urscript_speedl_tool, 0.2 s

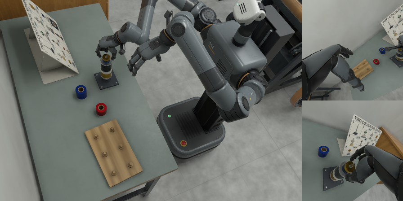R -73 1072 859, 1 100 -1, -96 1 29, 29, tips 17 15 124, 26 78 125, 6 44 75, -13 40 66. L 92 822 641, 0 100 0, 91 0 41, 96, tips 17 13 122, 29 -106 123, 6 -107 125, -18 -107 121. Base. Camera 2058, 12 86 50, 99 -14 0

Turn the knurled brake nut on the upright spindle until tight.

speedl(in_tool([0.003, 0.006, 0.002, 0.02, -0.01, -1.99]), a=5) # right
rq_move(176) # right
set_thumb([0.000, 0.000, 0.000]) # right
set_index([0.000, 0.000, 0.000]) # right
set_middle([0.000, 0.000, 0.000]) # right
set_ring([0.000, 0.000, 0.000]) # right
speedl(in_tool([-0.002, 0.000, 0.001, 0.00, 0.00, 0.00]), a=5) # left
rq_move(0) # left
set_thumb([0.000, 0.000, 0.000]) # left
set_index([0.000, 0.000, 0.000]) # left
set_middle([0.000, 0.000, 0.000]) # left
set_ring([0.000, 0.000, 0.000]) # left
set_base([0.000, 0.000, 0.00])
